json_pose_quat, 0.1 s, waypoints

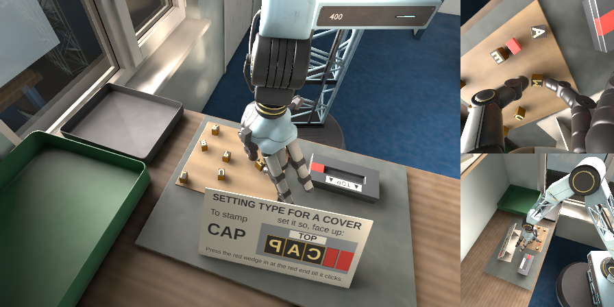R 571 -297 48, 0 0 -100, 81 59 0, 28, tips 0 -27 176, 30 124 158, 0 24 178, -30 122 159. Camera 928 -388 568, -59 3 -81, 3 100 1
{"arm": {"position": [0.571, -0.297, 0.048], "rotation": [0.001, -0.452, -0.892, -0.001], "gripper": 0.028, "thumb": [0.000, -0.027, 0.176], "index": [0.030, 0.124, 0.158], "middle": [0.000, 0.024, 0.178], "ring": [-0.030, 0.122, 0.159]}}

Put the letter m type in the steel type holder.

{"arm": {"position": [0.571, -0.298, 0.049], "rotation": [0.000, -0.449, -0.894, 0.001], "gripper": 0.018, "thumb": [0.000, -0.021, 0.176], "index": [0.030, 0.125, 0.157], "middle": [0.000, 0.020, 0.178], "ring": [-0.030, 0.125, 0.157]}}
